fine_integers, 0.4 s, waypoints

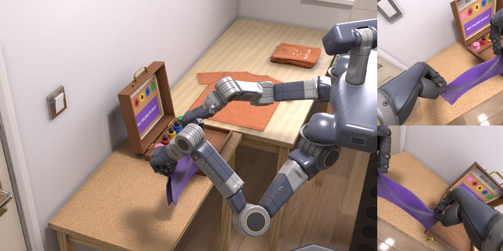R 529 151 951, -1 7 -100, 100 10 0, 0, tips 14 35 124, 22 48 125, 5 47 125, -10 43 56, -22 42 51. L 530 344 952, -2 -21 -98, -100 9 0, 0, tips 16 -36 125, 24 -50 126, 2 -47 124, -10 -43 56, -22 -42 51. Base. Camera -87 1584 2030, 34 -77 -55, -92 -40 0
52897,15111,95125,-20787,-22883,-698,0,1428,3491,12438,2156,4753,12476,530,4703,12483,-975,4253,5585,-2181,4172,5101,52988,34430,95177,20072,-21939,2102,0,1561,-3619,12545,2448,-4984,12555,242,-4699,12383,-1025,-4305,5614,-2191,-4187,5091,0,0,0

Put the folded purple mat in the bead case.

50795,1284,95087,-20781,-22877,-688,0,1757,5852,11501,1995,3616,11969,459,3754,11938,-1068,4218,5596,-2147,4171,5105,50721,20790,95196,20065,-21933,2090,0,1738,-6440,11364,2055,-3862,12074,495,-3992,11932,-1038,-4332,5602,-2145,-4168,5126,3,2,0
